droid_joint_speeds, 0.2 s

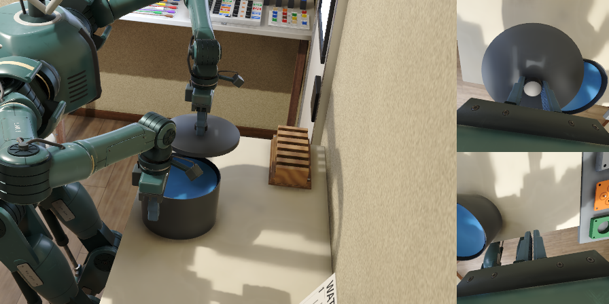R joints 117 68 -119 129 -84 81 -122, 344 -270 183, -1 0 -100, 0 -100 0, 5. L joints 110 30 -111 111 -77 72 -104, 404 84 189, 1 -4 -100, 0 -100 4, 33. Torso joints 410. Base. Camera 518 -1336 1081, -2 83 -56, 99 8 8

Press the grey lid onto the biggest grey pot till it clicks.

[-0.01, 0.00, -0.01, 0.00, -0.01, -0.01, 0.00, 0.93, -0.06, -0.68, 0.17, -0.22, 0.07, -0.08, 0.47, 0.82, 0.005, 0.000, 0.000, 0.00]
